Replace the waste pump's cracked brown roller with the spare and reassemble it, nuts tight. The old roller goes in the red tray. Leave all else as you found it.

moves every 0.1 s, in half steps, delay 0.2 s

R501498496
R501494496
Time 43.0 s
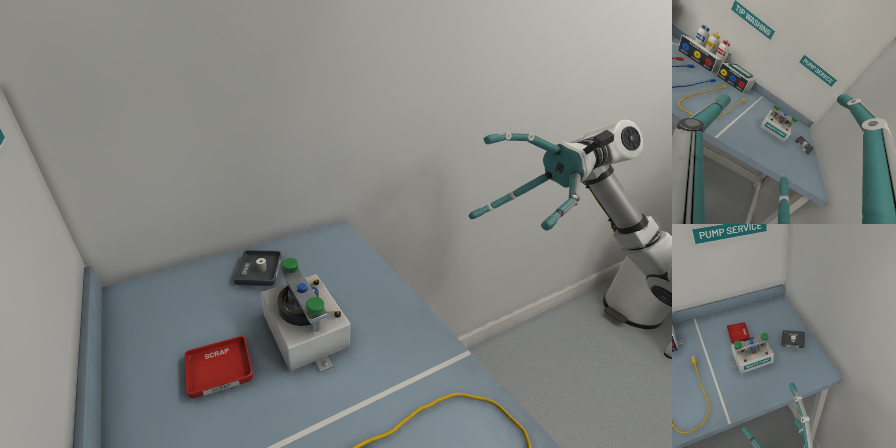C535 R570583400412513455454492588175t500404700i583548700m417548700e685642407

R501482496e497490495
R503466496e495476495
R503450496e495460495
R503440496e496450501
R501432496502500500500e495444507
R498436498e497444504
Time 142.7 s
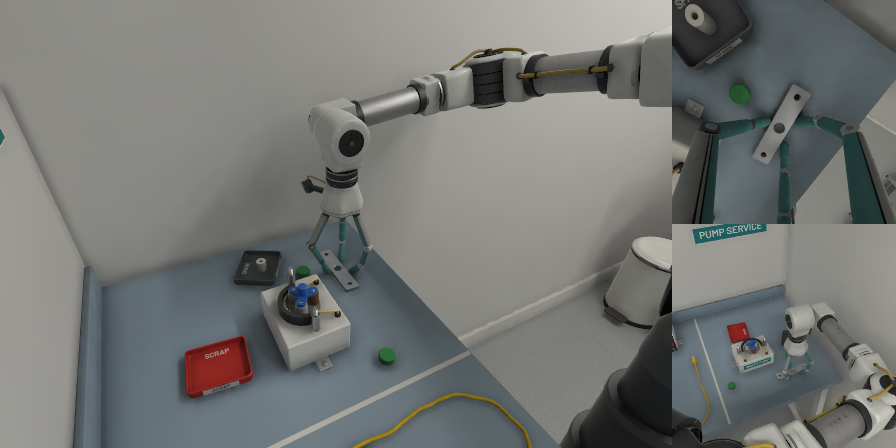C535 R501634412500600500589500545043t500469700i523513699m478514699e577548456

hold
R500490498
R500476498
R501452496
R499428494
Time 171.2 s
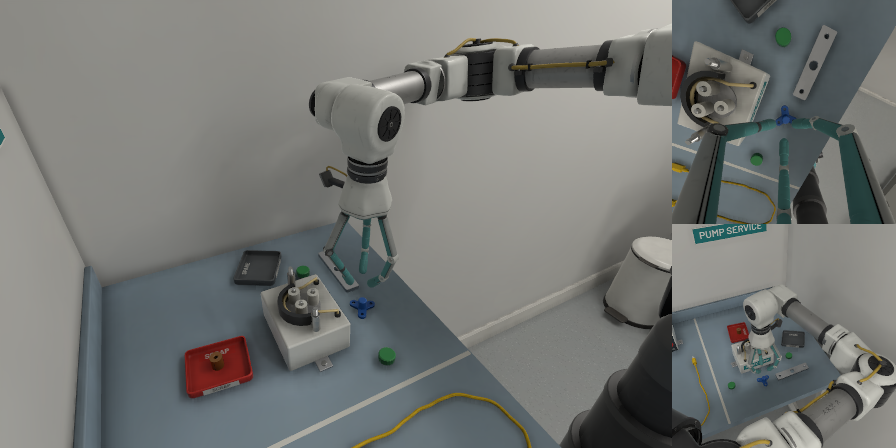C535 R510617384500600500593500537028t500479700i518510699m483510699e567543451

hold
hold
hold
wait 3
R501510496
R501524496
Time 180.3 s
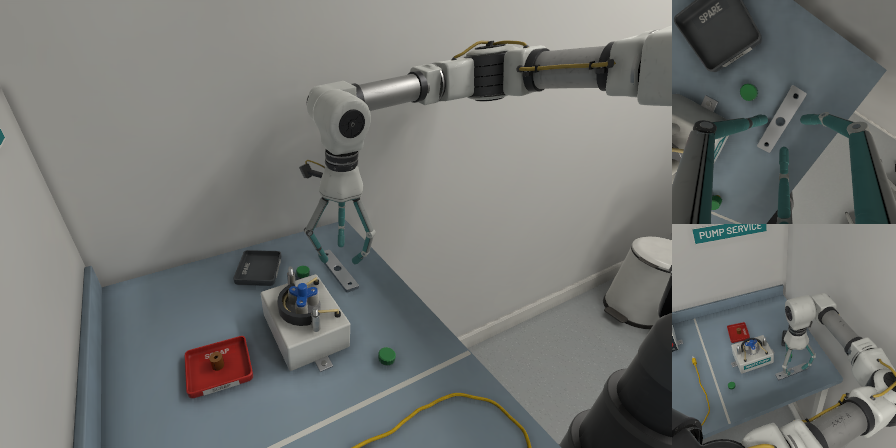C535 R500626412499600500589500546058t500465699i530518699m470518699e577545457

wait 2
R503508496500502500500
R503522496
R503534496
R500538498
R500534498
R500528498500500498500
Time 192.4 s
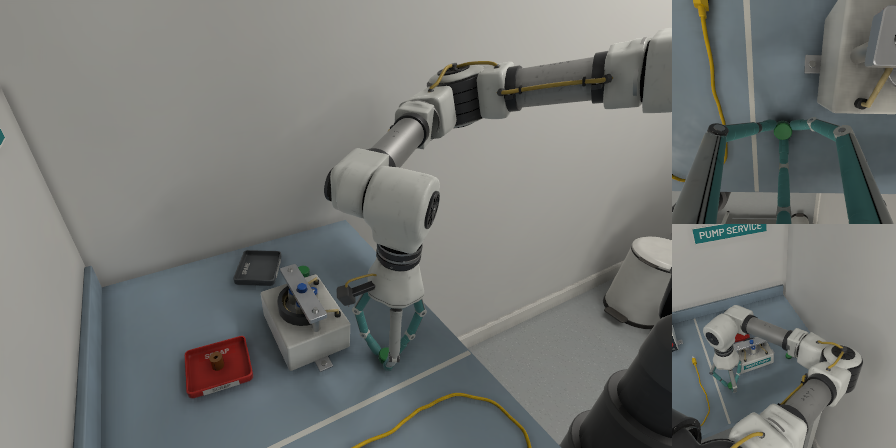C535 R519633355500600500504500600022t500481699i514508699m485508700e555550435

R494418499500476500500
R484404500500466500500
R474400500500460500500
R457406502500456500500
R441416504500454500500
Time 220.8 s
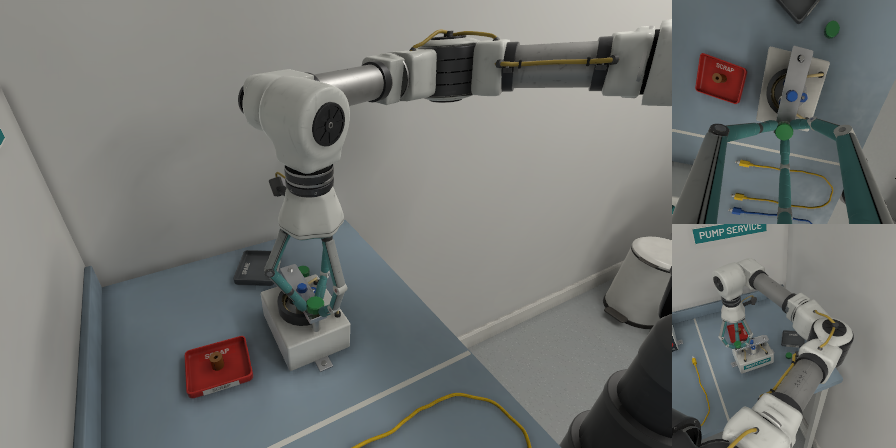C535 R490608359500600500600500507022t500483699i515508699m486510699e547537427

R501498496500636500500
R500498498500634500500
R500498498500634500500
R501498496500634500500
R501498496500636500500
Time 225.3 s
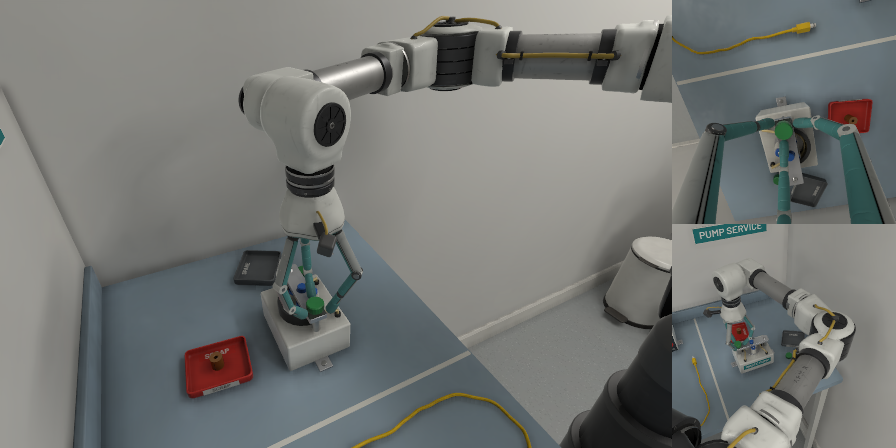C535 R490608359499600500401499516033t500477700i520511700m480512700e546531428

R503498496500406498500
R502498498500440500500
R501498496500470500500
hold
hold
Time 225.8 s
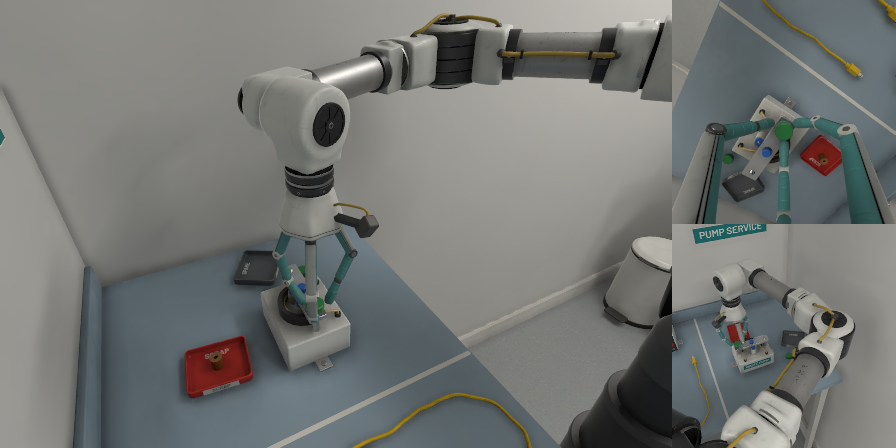C535 R490608359500600500415500448033t500477700i520511700m480512700e546531427

hold
R502498498502504500500t500504500i497498500m503498500
R502498498502510500500t500506500i495497500m505497500
R502498498500522500500t500506500i495497500
R501498496500536500500t500506500i495497500m505497500
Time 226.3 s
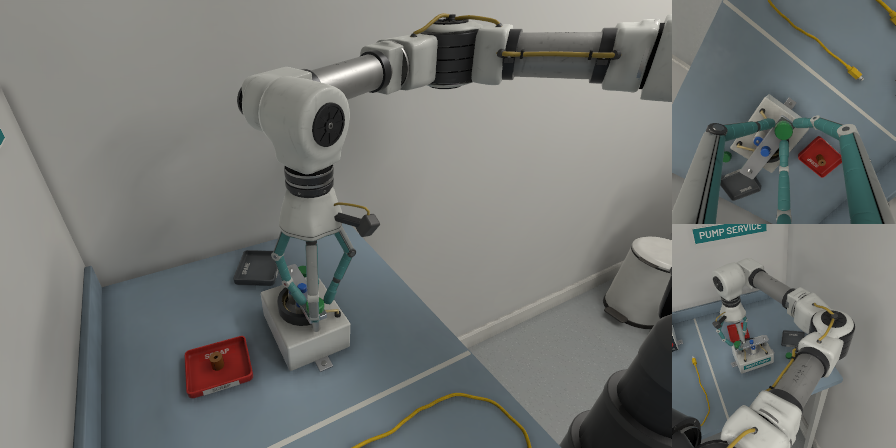C535 R490608359500600500415500447030t500479700i518511700m482511700e546531427

R500500498500560500500t500506498i493497498m506496498
R501500496500584500500t500513495i484492494m515491494
R501500496500606502500t500519492i475487489m523486490
R501498496500620502500t500520492i474487488m524485489
R500498498500628502500i475487489
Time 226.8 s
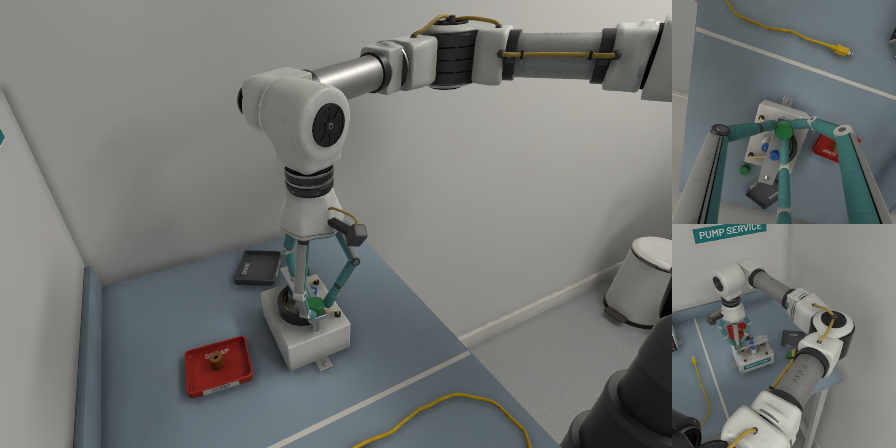C535 R490608359500600500403500475024t500482700i516509700m485510700e546531427

R500498498500630500500
R500498498500630500500
R500498498500630500500
R500498498500630500500
R500498498500632500500
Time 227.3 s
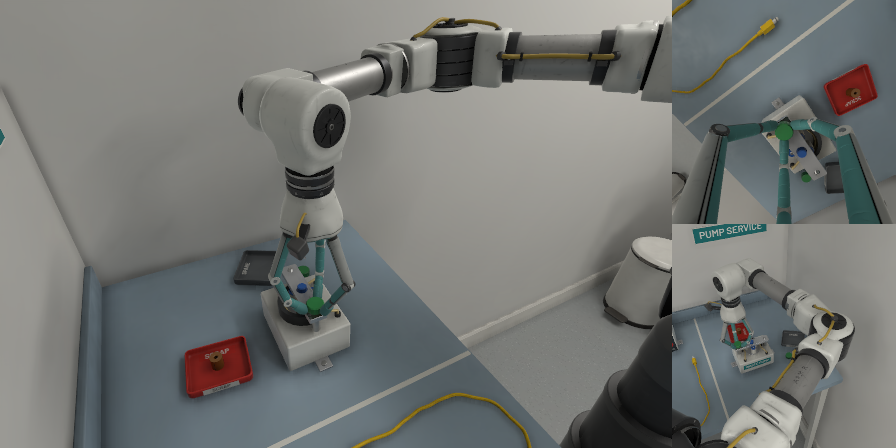C535 R490608358500600500427500568022t500483699i515509699m485509699e546532427

R500498498500632500500
R500496498500632500500
R502496498500630500500
R502498498500630502500e502516500
R502498498500630502500
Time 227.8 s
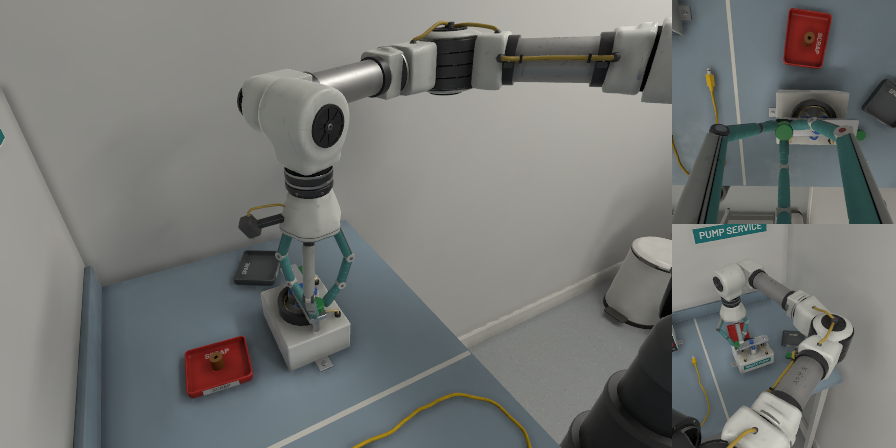C535 R490608358500600500514500599022t500483699i515509699m485509699e546533427

R502498498500632500500
R502498498500632500500
R503498496500632500500
R503496496502630500500
R503496496500628500500
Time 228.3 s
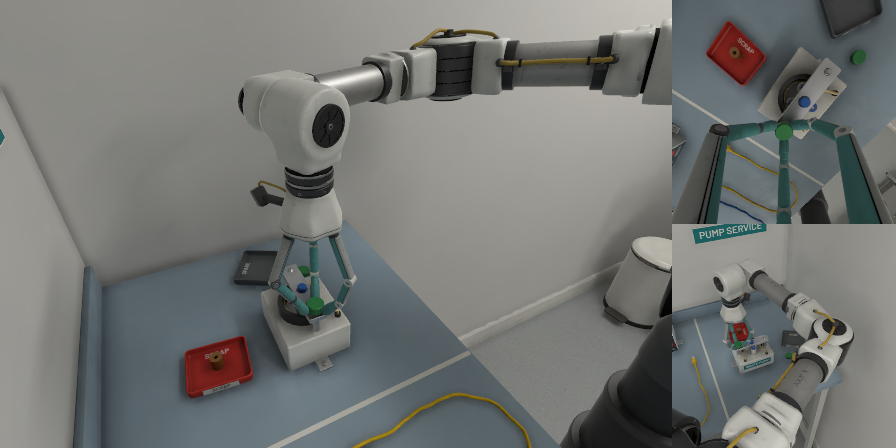C535 R490608359500600500589500546022t500483699i515509699m485509699e547536427

R503498496500614500500
R503498496500594500500
R503496496500558500500
R501496496500530500500
hold
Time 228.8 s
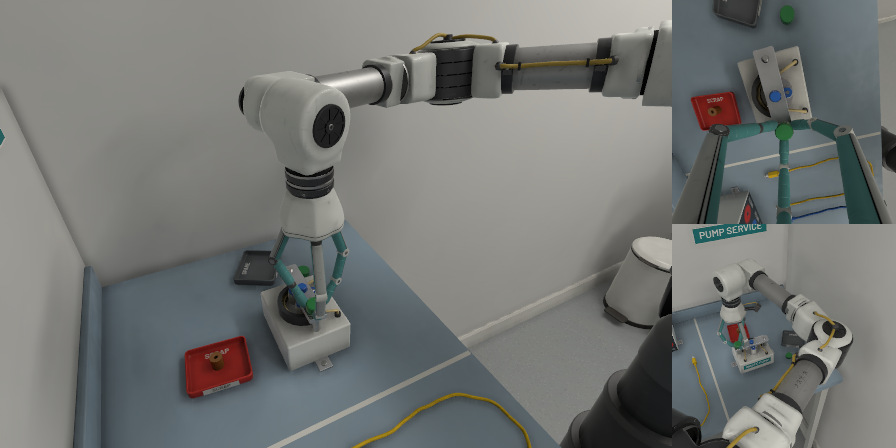C535 R490608359500600500594500465022t500483699i515509699m485509699e547538427

hold
Rt500518494i476486489m524485489
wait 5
R501496496502512500500
R501496496502526500500
R501496496500538500500
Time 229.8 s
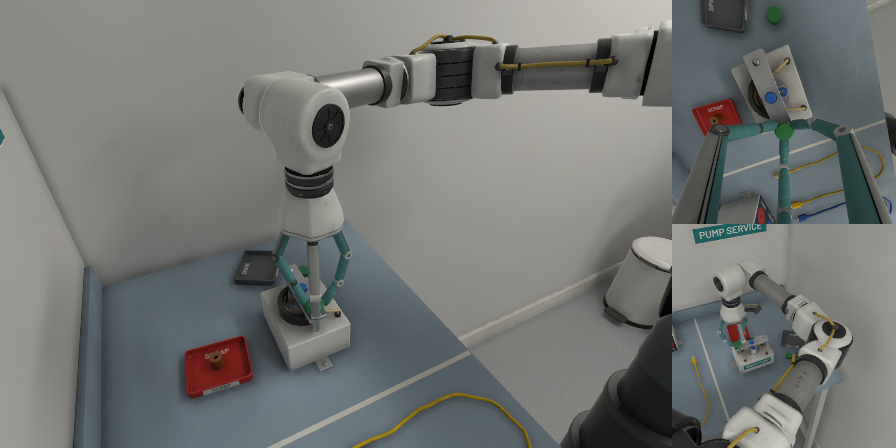C535 R490608359500600500591500458022t500483699i515508699m485509699e547538427

R501496496500542500500
R500496498500542500500
R501496496500542500500i474488489
R501496496500542502500
R501496496500540502500
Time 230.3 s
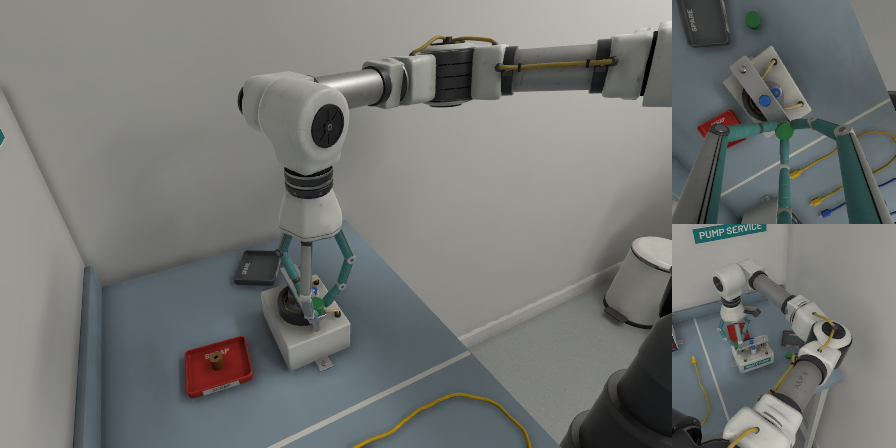C535 R490608358500600500578500437022t500483699i516508699m486509699e547539426

R501496496500540500500
R501496496500540500500
R501496496500542500500m522483489
R501496496500542500500
R501496496500542500500i473489489
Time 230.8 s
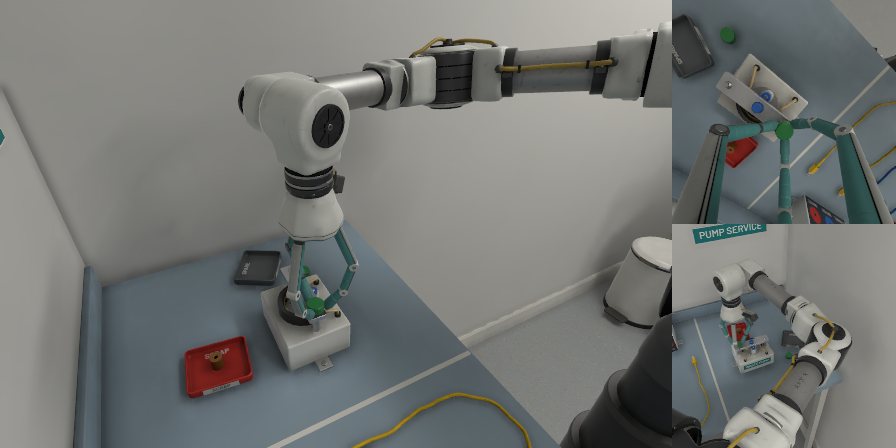C535 R490608359500600500556500417022t500483699i516508699m486510699e547540426

R501496496500542500500
R501496496502542500500
R503496496502542500500i471491489m520482490
R501496496500542500500
R501496496500542500500
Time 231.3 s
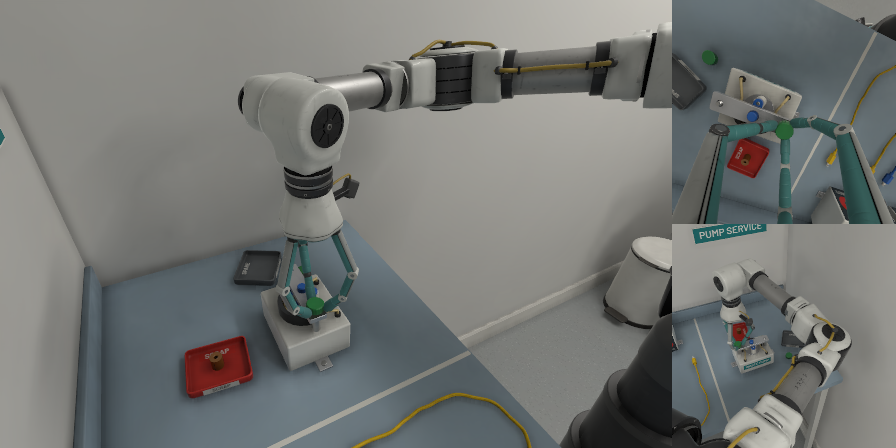C535 R490608359500600500528500404022t500483699i517507699m487510699e547540426

R502496498500542500500i470493489m519481490
R503496496500542500500
R503496496500542500500m518479489
R501496496500540500500
R501496496500532502500i469494488m518478489
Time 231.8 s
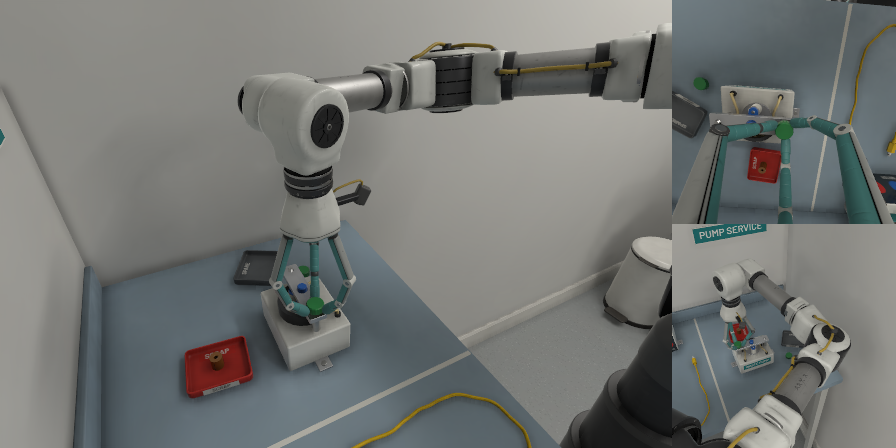C535 R490608359500600500498500400022t500483699i517506699m487511699e547541426

R501496496500524502500
R501496496500518500500i468496488m517477490
R501496496500516500500
R501496496500516500500
R501498496500498500500i468497488m516476489
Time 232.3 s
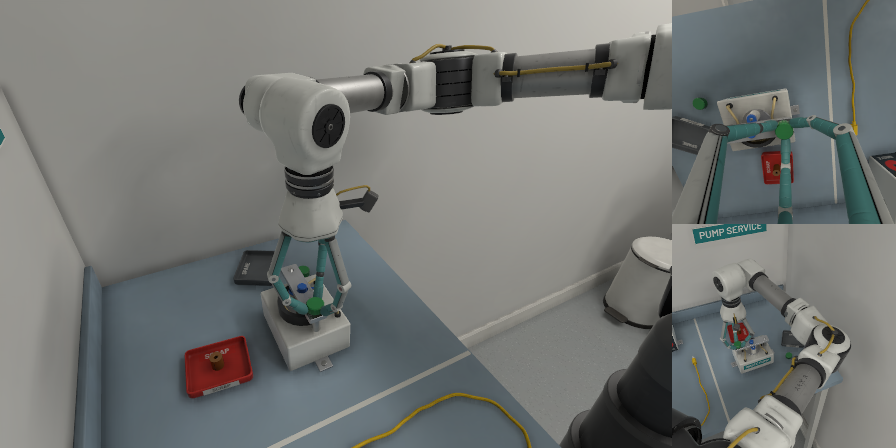C535 R490608359500600500477500403022t500483699i517506699m487510699e547542426

hold
Ri468498488m516475489
hold
hold
Rt501514495i476494491m516485492
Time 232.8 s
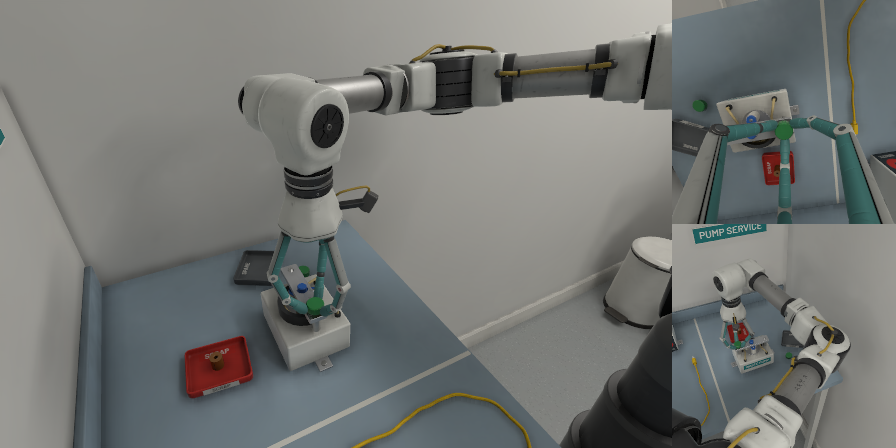C535 R490608358500600500476500403021t500483699i516506699m487509699e547542426

Rt500505499i490499498m505493498
Rt500499500i500501500m500501500
Rt500499500i500502500m499500500
Rt500499500i501502500m498500500
R502498498t500499500m498500500
Rt500496500i504503500m495502500
Rt500494500i504504500m495503500
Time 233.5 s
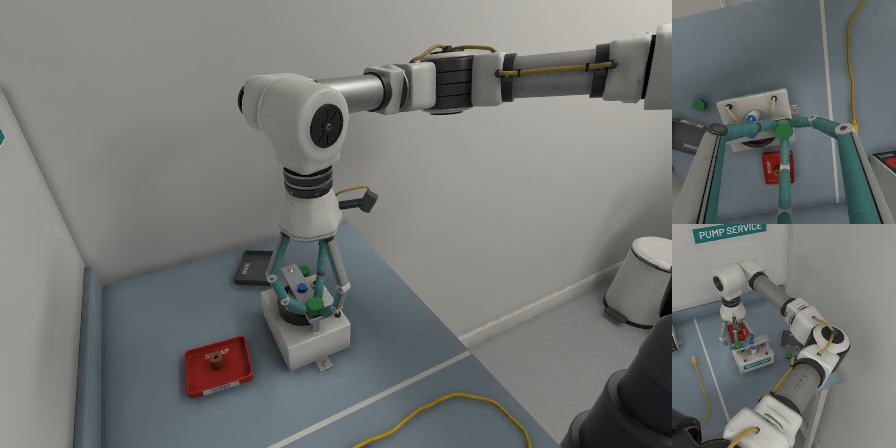C535 R489608358500600500476500403027t500480699i519507700m485510699e547542426

Rt500496500i503504500m495502500
hold
R500496498
R500482498
R500466500
R498458516500492500500
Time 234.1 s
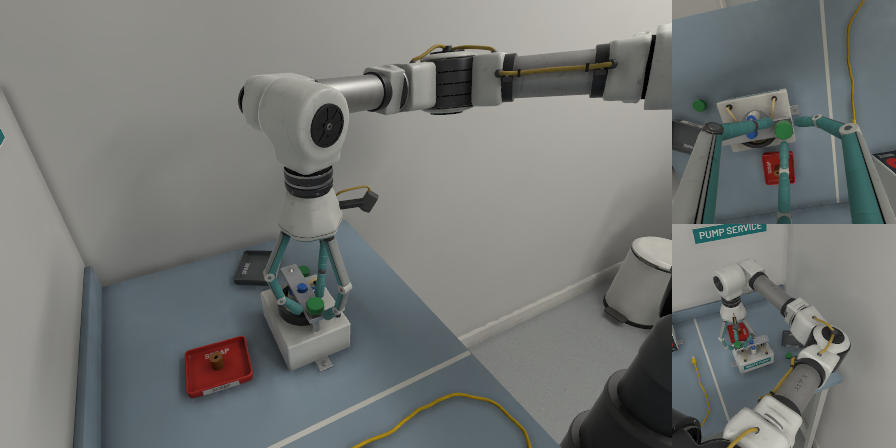C535 R490608358500600500476500403038t500474699i522512700m478513699e547542426

R494460540500484500500
R490472569500470500500
R485484589500462500500
R484492599500454500500
R481498600502452500500
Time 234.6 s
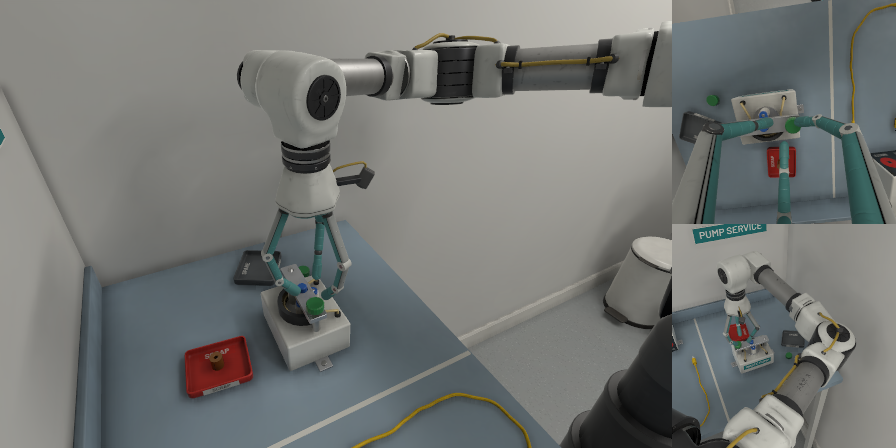C535 R488601364500600500483500401038t500474699i522512700m478513699e548538430

R481502600502452500500
R482508598502452500500
R482518596500452500500
R482528594500450502500
R485546587502450502500
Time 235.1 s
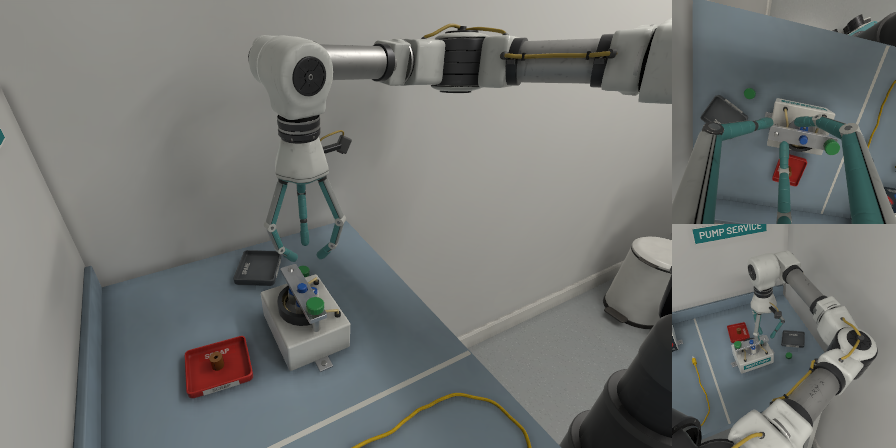C535 R485601386500600500518500402038t500474699i522512700m478513699e555536440

R487560577502452502500
R489576559502454500500
R492584541502458500500
R497578524500468500500
R501564510
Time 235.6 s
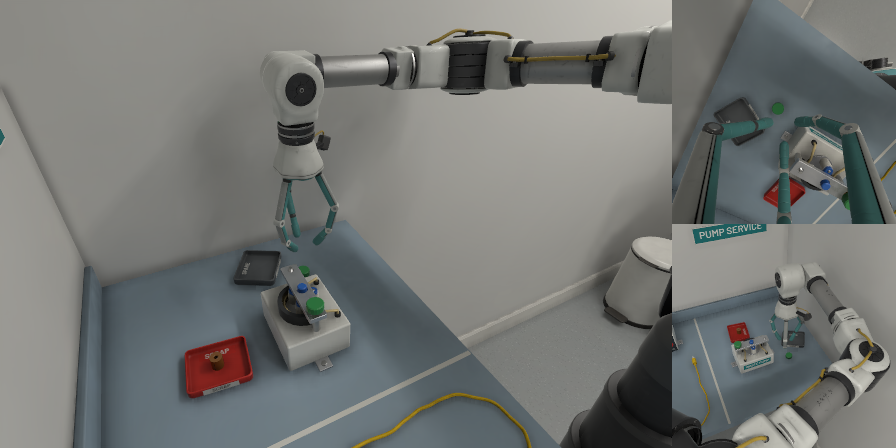C535 R481611404500600500551500414038t500474699i522512700m478513699e561539445

R502538502500492502500
hold
hold
R501498496502500500500
hold
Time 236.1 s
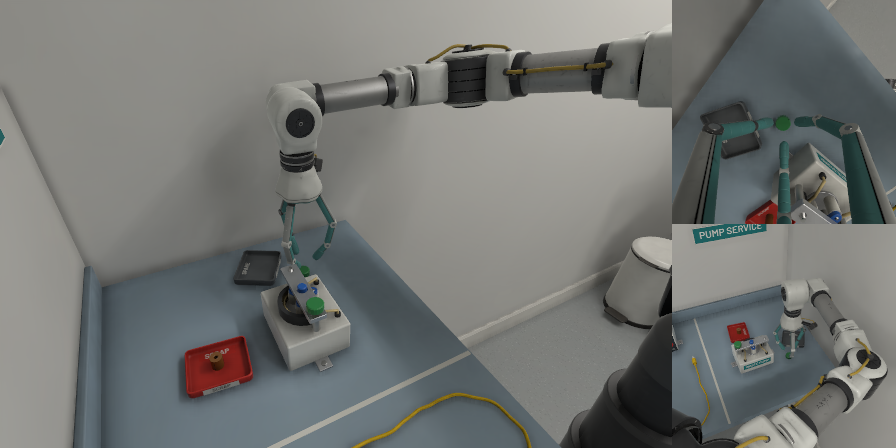C535 R481624408500600500563500422038t500474699i522512700m478513699e562545445

hold
hold
R500504498500488500500
R498512498500476500500
R498520498500464500500
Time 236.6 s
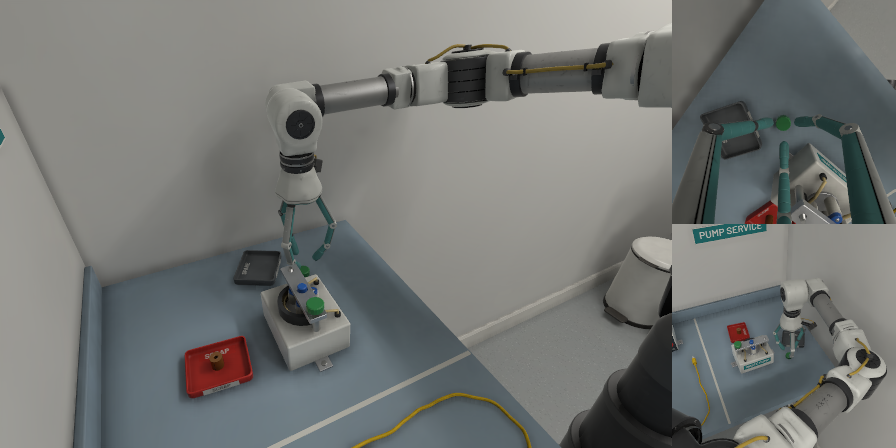C535 R481624408500600500563500422038t500474699i522512700m478513699e562545445

R498522498500460500500
R500524498500464500500
R502526498500472500500
R502528498500484500500
R501524496500492500500
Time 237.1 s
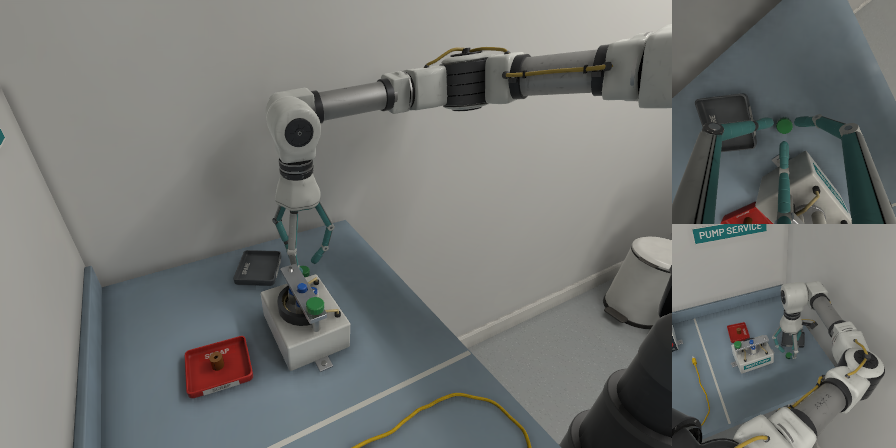C535 R480628408500600500579500438038t500474699i522512700m478513699e562546444

R501516496
hold
hold
hold
Rt500502500i497499500m501499501
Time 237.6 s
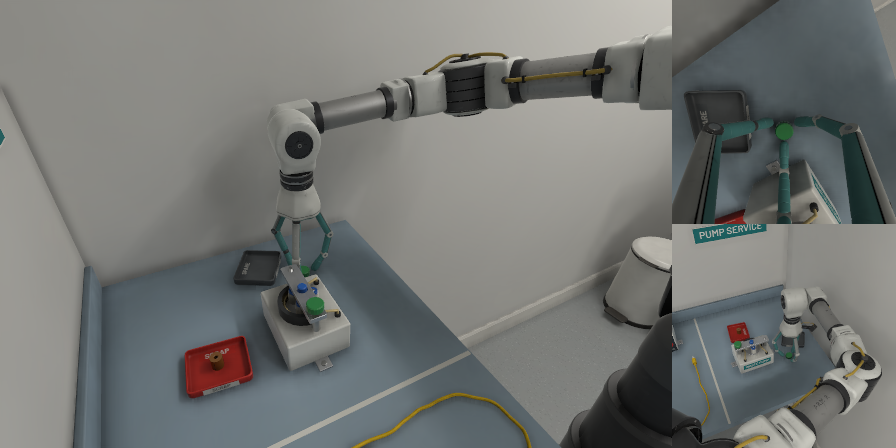C535 R480633408500600500583500444038t500474699i522512700m478513699e561548443

Rt500505500i495498500m503498501
Ri495498500m504498500
Rt500505500i495497500m505497500
Rt500505500i495497500m505497500
Rt500505500i495497500m504497500
Rt500502500i497498499m503498499
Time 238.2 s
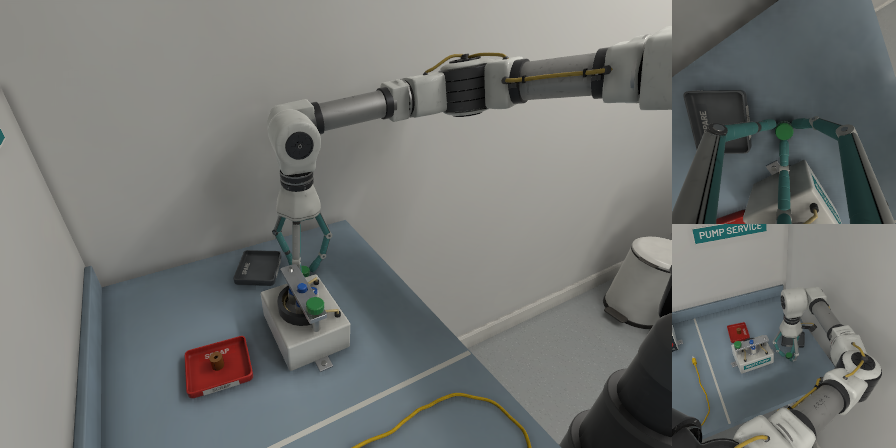C535 R480633408500600500583500444028t500480699i517510700m482511700e561548443

Rt500506498i490494496m510494496
Rt500512495i484491493m516491493
Rt500514495i482490493m518490493
hold
Rt500512496
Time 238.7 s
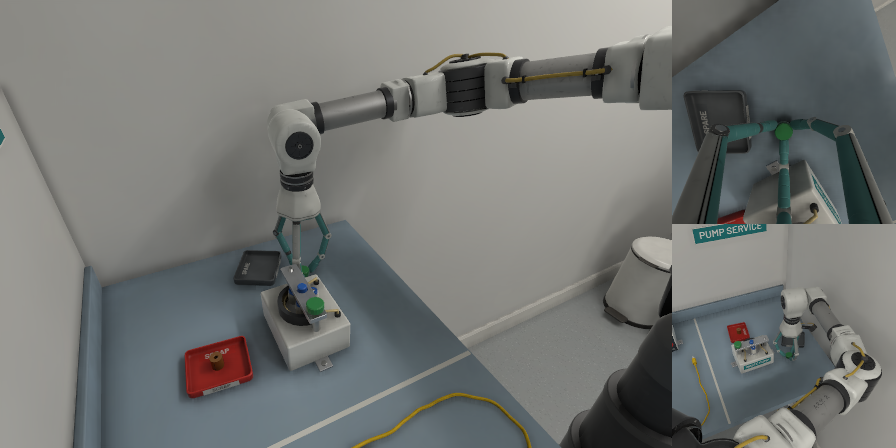C535 R480633408500600500583500444022t500483699i515508699m485509699e561548443

R500494498
R500478498
R500458498500496500500
R501434494500486500500
R501418492500472500500
R500408484500460500500
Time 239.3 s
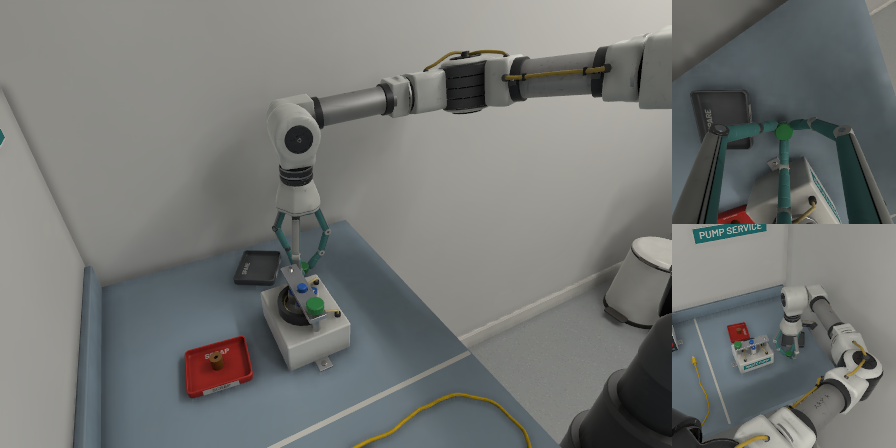C535 R480629408500600500584500445022t500483699i515508699m485509699e561547444

R501408478500454500500
R499412464500452500500
R497418451500450500500
R495430437500450498500
R493446422500450498500
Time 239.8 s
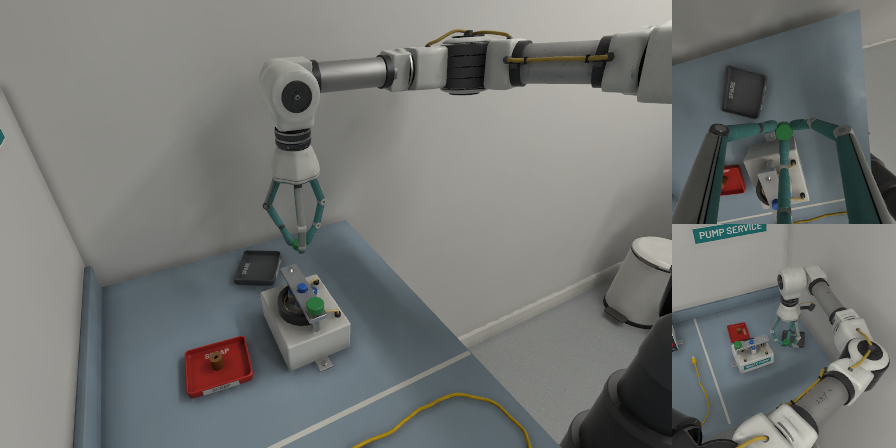C535 R480613405500600499595500469022t500483699i515508699m485509699e560539445

R492464414500452500500
R493482412500454500500
R496500427500464500500
R498514447500472500500
R498516469500466502500
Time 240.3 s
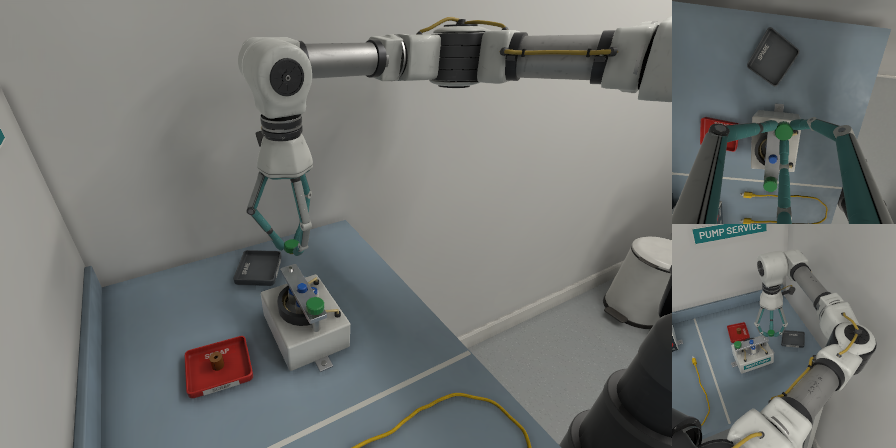C535 R478602388500600500600500508022t500483699i515508699m485509699e553533437

R500510486500450502500
R501502494500420502500
R502498498500392500500
R502498498500374500500
R500498498500368500500
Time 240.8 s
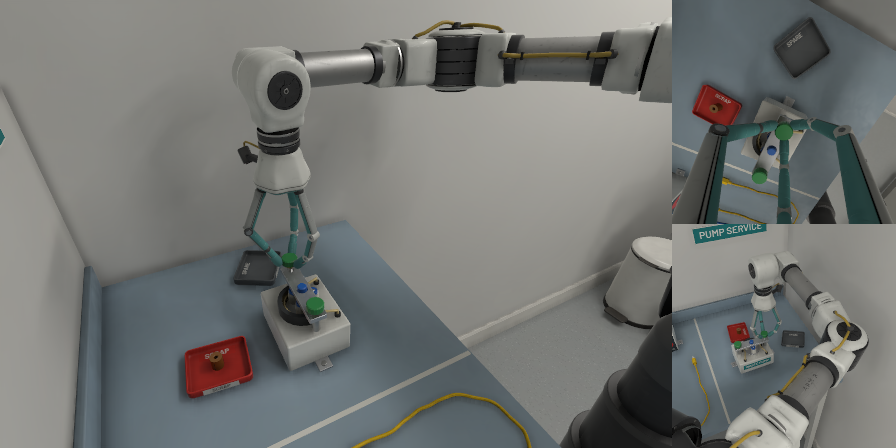C535 R478605383500600500590500544022t500483699i515508699m485509699e551534434

R501498496500366500500
R501496496500366502500
R503498496500366502500
R502498498500370500500
R502498498500388500500
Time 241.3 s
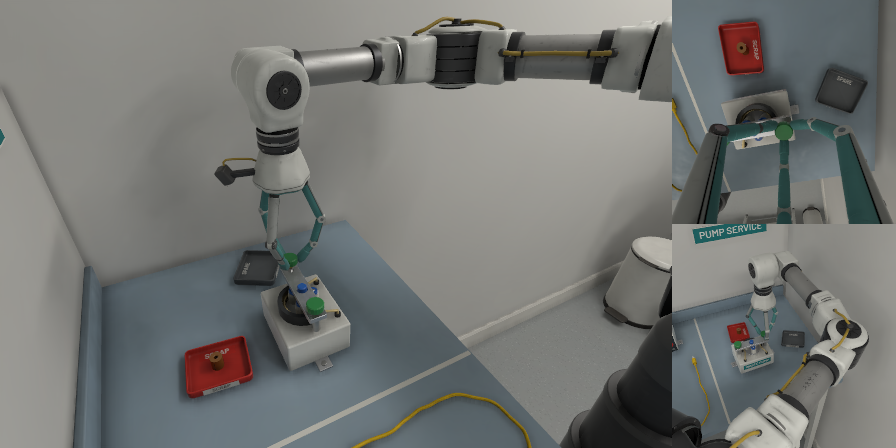C535 R477605383500600500515500599022t500483699i515508699m485509699e550533434

R500498498500412500500
R501498496500446500500
hold
Ri482491492m517489493
R503498496500498500500
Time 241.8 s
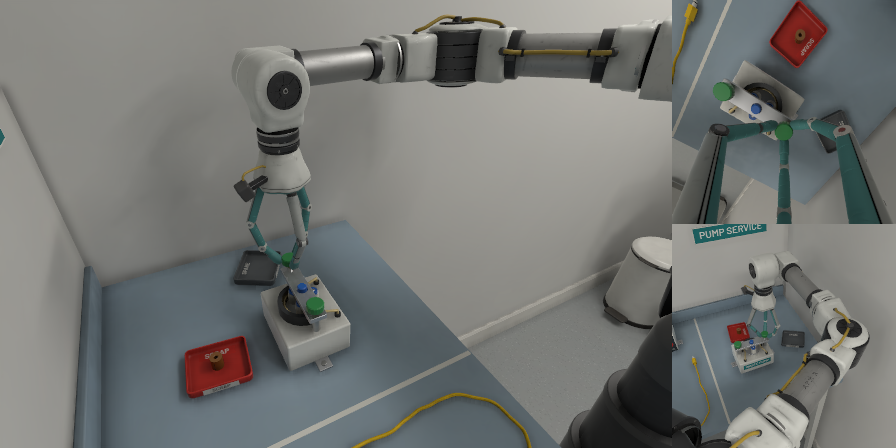C535 R478605383500600500449501586022t500483699i515508699m485509699e551532434

hold
hold
hold
R501502496502500502500
R500506498
R500510498i483490493m518491493
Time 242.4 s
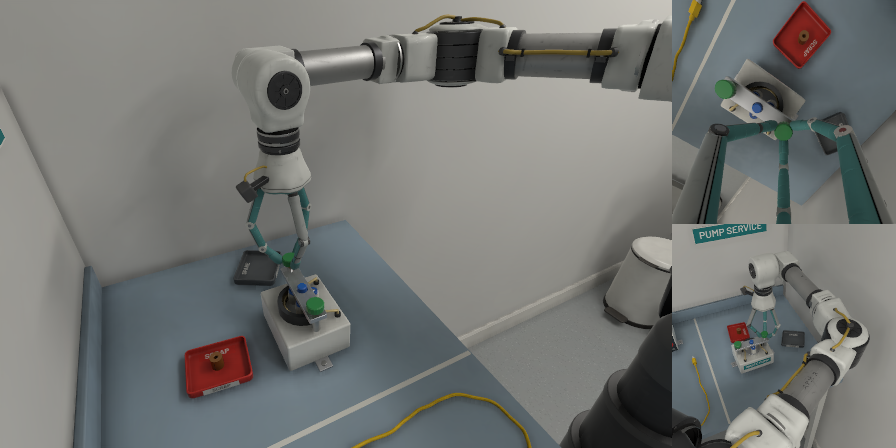C535 R478605383500600499448501585022t500483699i514509699m484509699e551532434

R500508498
R502506498
R503504496500508500500
R502500498500520500500
R502500498500542500500
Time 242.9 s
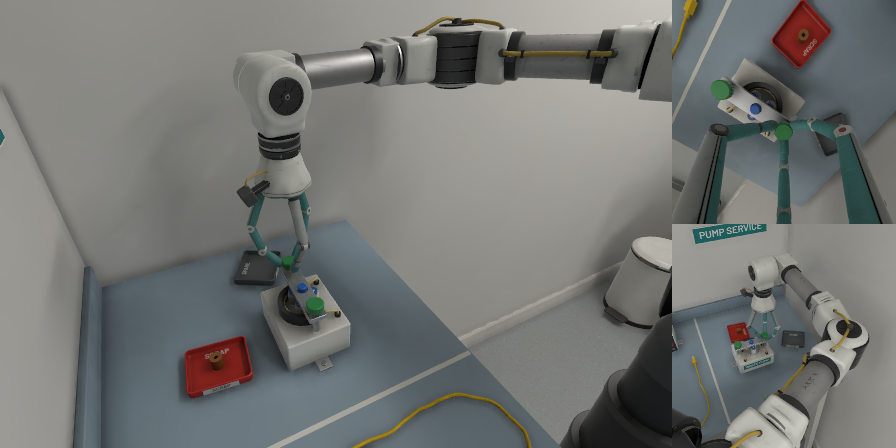C535 R478607383499600500448500585022t500483699i514508699m485509699e551533434

R500500498500564500500
R500500498500592500500m516489494
R500500498500614500500
R502500498500628500500
R502500498500634500500
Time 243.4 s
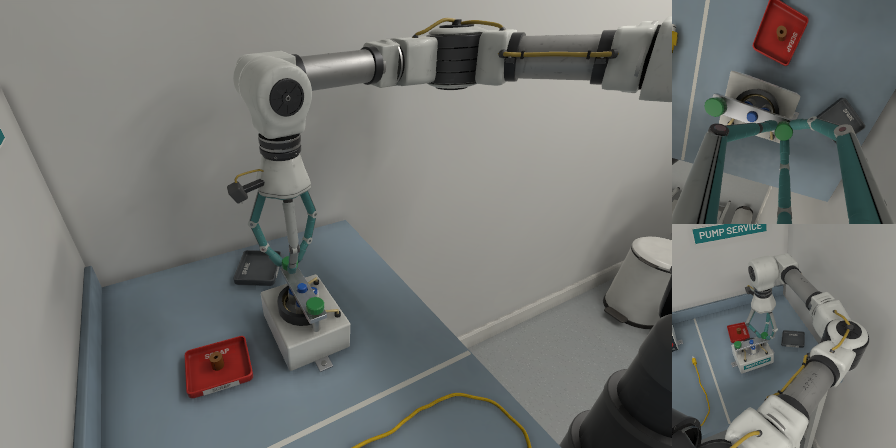C535 R478607383499600500479500598022t500483699i515508699m485510699e551533434

R502500498500636500500
R501500496500636500500
R501500496500636500500i482492494m515489494
R501500496500636500500
R500500498500636500500
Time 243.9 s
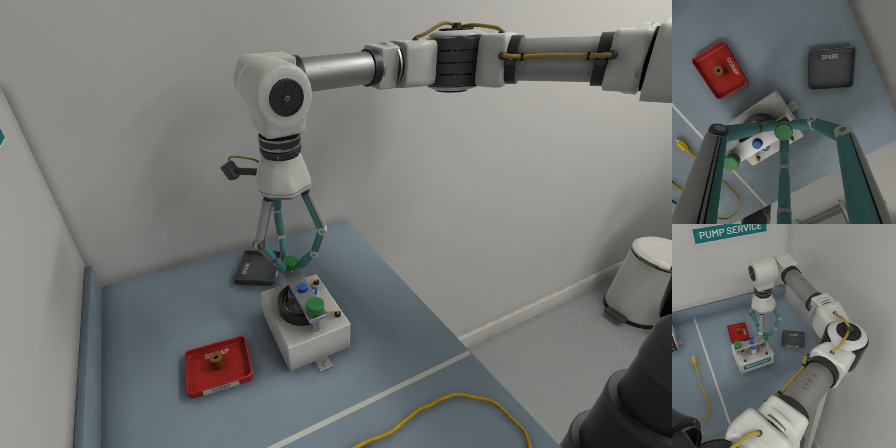C535 R478607383500600500568500573022t500482699i515507699m485509699e551534434

R500500498500636500500
R502500498500636500500
R503500496500636500500
R501498496500636500500
R501498496500636500500
